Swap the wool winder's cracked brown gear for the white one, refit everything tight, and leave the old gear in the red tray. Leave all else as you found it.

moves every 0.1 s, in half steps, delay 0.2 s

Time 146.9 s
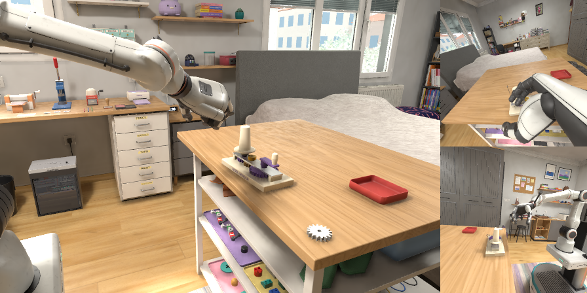C519 R496549466485566573598500521056t521528677i534605679m509605678r486557594l469556585e380492374

B546481501
B539484501
B530488500
B520492499
B511496500
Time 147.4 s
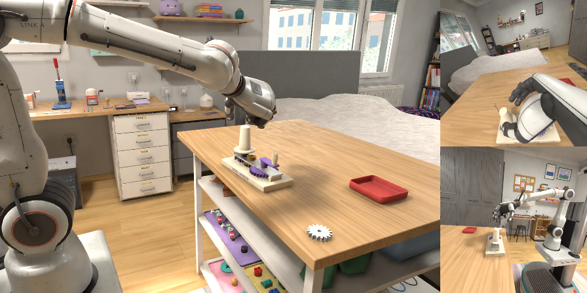C519 R520549469484566573598500521056t521528677i534605679m509605678r486557594l469556585e405492376

hold
hold
hold
hold
hold
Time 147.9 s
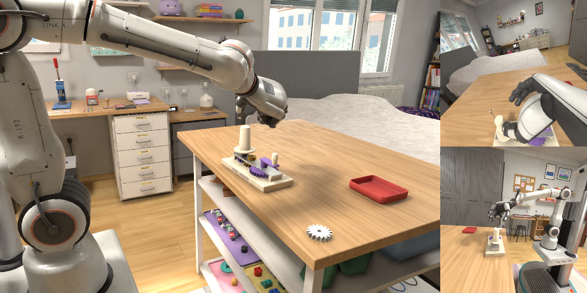C519 R524549470485566573598500521056t521528677i534605679m509605678r486557594l469556585e408492377

R498516503
R495532508
R491550513
R491558518
R489558528
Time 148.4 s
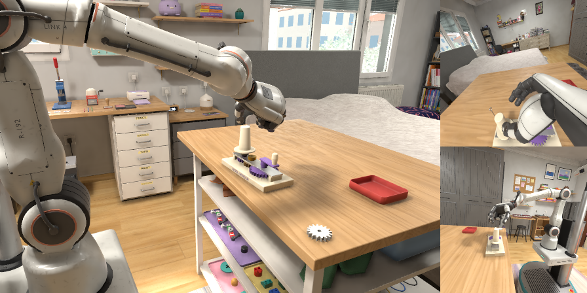C519 R523555472485567573598500521056t521528677i534605679m509605678r486557594l469556585e409491377

R489546536
R491538537
R491534532
R493526526
R495518518
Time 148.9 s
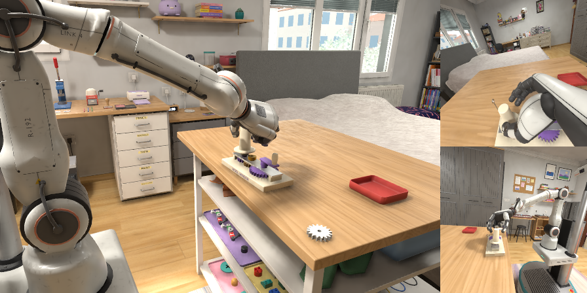C519 R520568481484567573598500521056t521528677i534605679m509605678r486557594l469556585e414491379

R497514512
R496510509
hold
R500504500
hold
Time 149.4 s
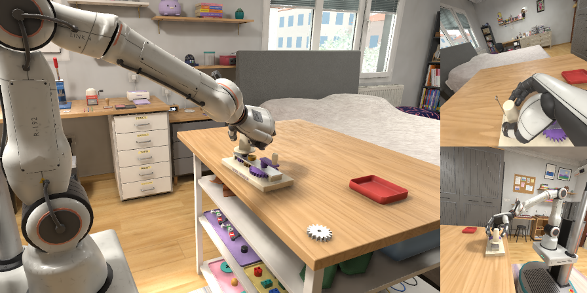C519 R520570484485567573598500521056t521528677i534605679m509605678r486557594l469556585e417491380

hold
Rt500503500i500496499m500497500
Rt500505500i500493499m500495500
Rt500505500i500494500m500495500
Rt500505500i500496500m500495500
Rt500504500i500496500m500495500
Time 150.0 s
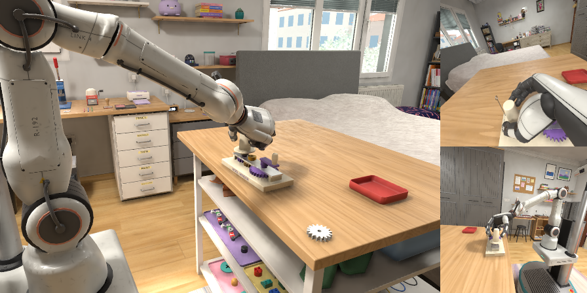C519 R520570484485567573598500521047t521532677i534599678m509600678r486557594l469556585e417491380

Rt500504500i500495500m500495500
Rt500504500m500495500
Rt500504500i500496500m500495500
Rt500504500i500495500m500495500
Rt499500500i500495500m500499500
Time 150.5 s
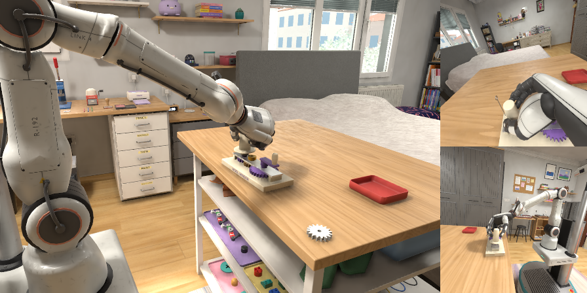C519 R520570484485567573598500521034t522538677i533593678m509593678r486557594l469556585e417491380

Ri500495500
Ri500495500
Ri500498500
Rt501513497i499496498m500495498r500500498l501500498
Rt502523494i498492497m500490496r500500496l501501496
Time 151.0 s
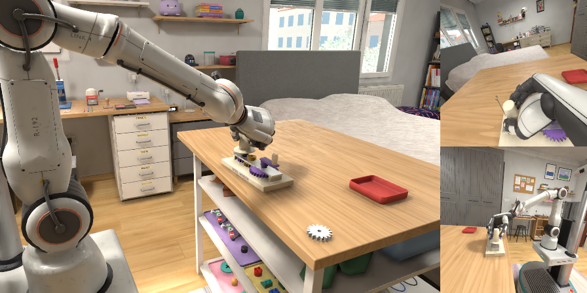C519 R520570484485567573598500521032t521536677i534587678m509592678r486557594l469556585e417491380

Rt503530492i498488496m499487495r500500496
R498500499t503527492i498487496m499487495r500500496l501501496
R498496499i498486495m499486495r500500496l501501497
R500492500r500501496l501501497
R501490498r500501496l500501497
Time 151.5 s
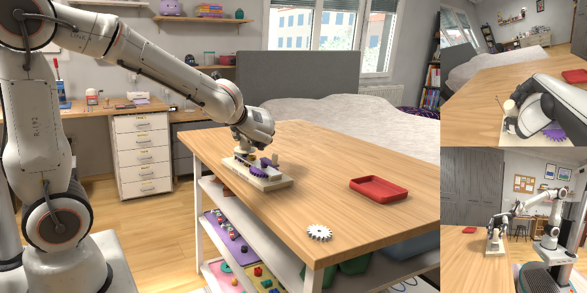C519 R520570484485567573598500521028t521541676i533588678m508591678r486557588l470557579e416491380

R501488498t503530490i498485495m500485494r500501496l500501497
R499492497r500501496l500501497
R498492499r500501496l500501497
R499490497l500501497
R499492497r499502498
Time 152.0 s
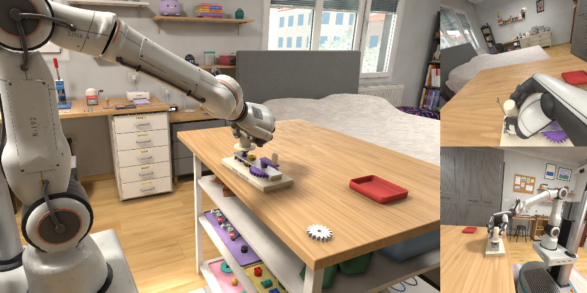C519 R520568484485567573598500521027t521541676i534587678m509591678r486558582l470559575e415491379

R499496497
R500500500
Rr500502499
hold
R501500498
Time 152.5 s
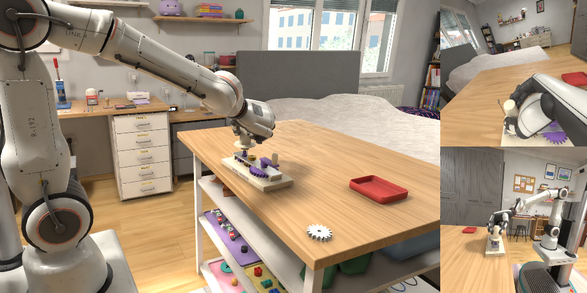C519 R520566484485567573598500521027t521541676i534587678m509591678r486560580l469559572e415491379

R511496502
R523492508500502500500
R546500517
R564514527500504500500
R581522533500506500500
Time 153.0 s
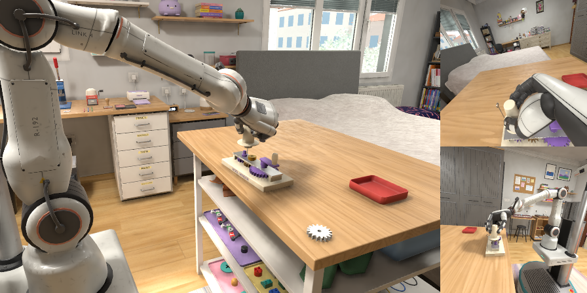C519 R527565487485567573598500520027t521541676i534587678m509591678r486561579l469559572e420491382

R591522537500506500500
R593524536501508498500
R592524538501508498500
R591522537501508498500
R593522536501508498500
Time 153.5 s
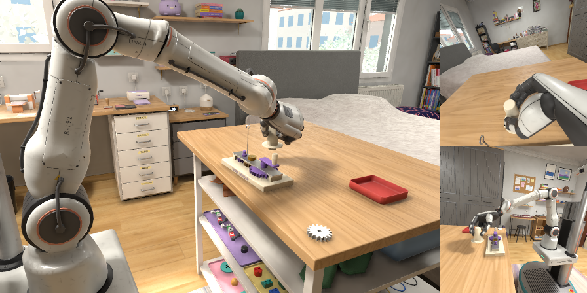C519 R549571497488567573599501516027t521541676i534587678m509591678r486561579l469559572e441496394

R592520535502508497500
R587522534502508497500
R570526528501508498500
R552528519
R525526509
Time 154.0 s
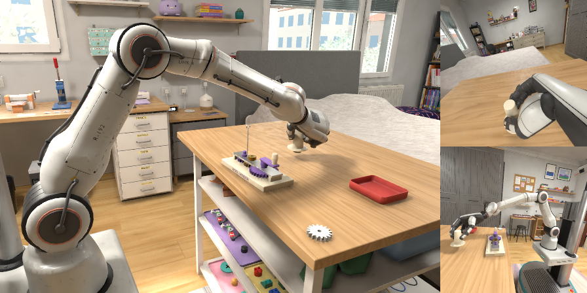C519 R573577506491567573599501511027t521541676i534587678m509591678r486561579l469559572e461507405

R507524500502504497500
R498522499
R498518499
R498510499
hold
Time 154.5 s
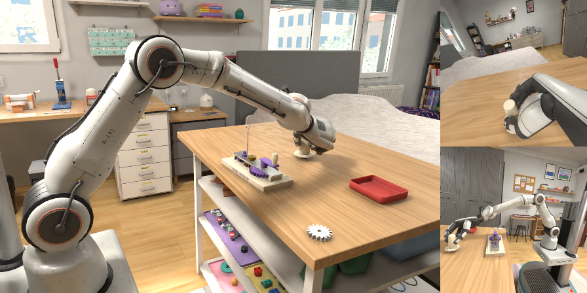C519 R577582508493567574600500509027t522541676i534587678m509591678r486561579l469559572e464509407

hold
Rt501515496i499492498m499492497
R498506499t499500500i500499500m500499500
Rt500499500i500501500m500501500
Rt500499500i500502500m500502500
Rt500499500i500503500m500503500
Rt500498500i500503500m500503500
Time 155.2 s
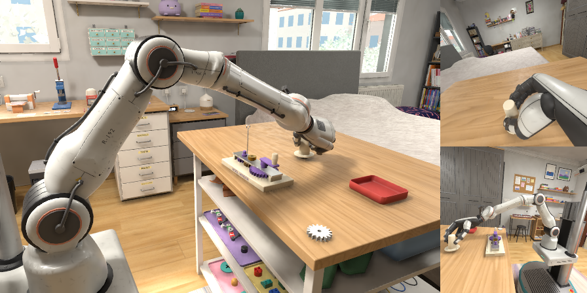C519 R577583508494567574600500509032t522538677i534589678m509593678r486561579l469559572e464509407

Rt499493500i500510500m500508500r500498505l501498504
Rt499494500i499509500m500506500l500498504
Rt500497500r500497510l501497508
Rr500499506l500499505
R498500496t500501500i500501500r499500505l500500504
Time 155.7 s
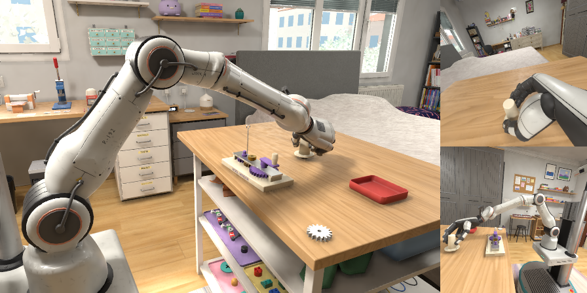C519 R577583508493567574600500509047t521532677i534599678m509600678r486559585l469557577e464510407

Rr500500503l500500502
Rr500500503l501500502
Rl501500502
Rr500499502l501500502
hold
R498492492m500499500l500499501
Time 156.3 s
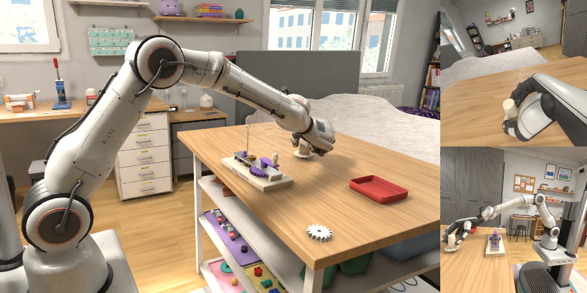C519 R577583508493567574600500509046t521533677i534600678m509600678r486557593l470556584e464509407

R501478479r500500501l500499501
R498458466497498501500
R491440451494496498500
R475442446484492495500
R456460446474488493500
R444478447468486491500
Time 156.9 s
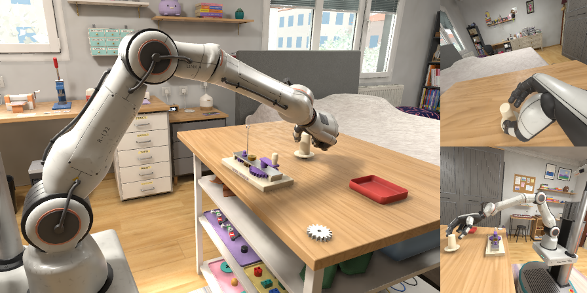C519 R575573499493569572599499511046t521533677i534600678m509599678r486557594l469555584e458504401

R437490446466484490500
R433496445463482491500
R433498445465482492500
R433498445465482492500
R433498445465482492500
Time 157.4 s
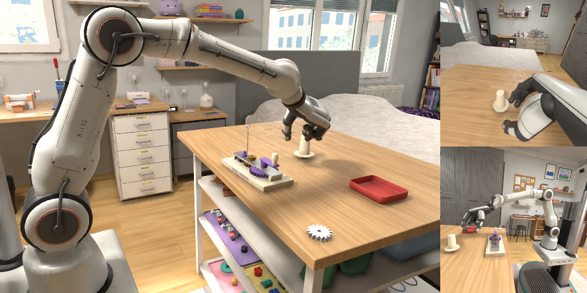C519 R558569482493589545596495526046t521533677i534600678m509599678r486557594l469555584e443496394

R432498447463482491500
R432498447463482491500
R435498449467484493500
R441500455471486493500
R454502464474488495500
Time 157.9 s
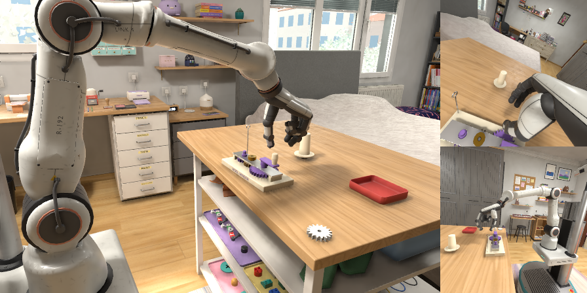C519 R540569466497599515591497541046t521533677i534600678m509599678r486557594l469555584e427492386

R467502474481492497500
R481502485488494500500
R490502494
hold
hold
